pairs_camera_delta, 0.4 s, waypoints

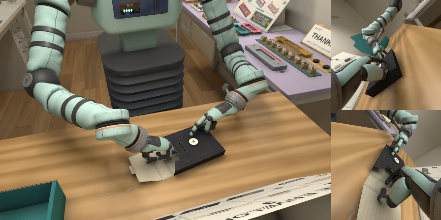R -15 143 637, 5 77 64, 97 -18 14, 5, tips 16 27 89, 15 52 90, 5 37 57. L 123 74 690, -27 86 44, 77 -8 63, 0, tips 28 -65 79, 24 -93 101, 5 -34 54. Base. Camera 1290, -2 -78 -63

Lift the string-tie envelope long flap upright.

R: position x=+0 y=+2 z=+3 rotation rx=+0.1 ry=-0.5 rz=+0.4 grip=+3 thumb thumb_x=-1 thumb_y=-3 thumb_z=+1 index index_x=-1 index_y=+3 index_z=+1 middle middle_x=+0 middle_y=+0 middle_z=+3 | L: position x=+5 y=+1 z=+2 rotation rx=+0.3 ry=+0.5 rz=-0.7 thumb thumb_x=+0 thumb_y=+0 thumb_z=+0 index index_x=+0 index_y=+3 index_z=+1 middle middle_x=+0 middle_y=+0 middle_z=+0 | base forward=+1 left=+0 turn_left=+0.0
